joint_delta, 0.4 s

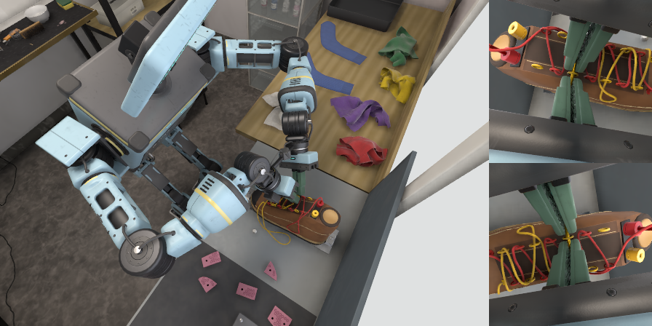R joints 125 21 -87 101 60 -74 -12, 604 -1 156, 56 23 -79, 81 1 58, 3. L joints 121 37 -87 105 71 -44 -28, 607 34 152, 47 -60 -65, -81 -1 -58, 3. Torso joints 307. Base. Camera 652 -301 876, -29 40 -87, 84 54 -4

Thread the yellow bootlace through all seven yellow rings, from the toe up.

R500500500500500500500515 L500500500500500500500497
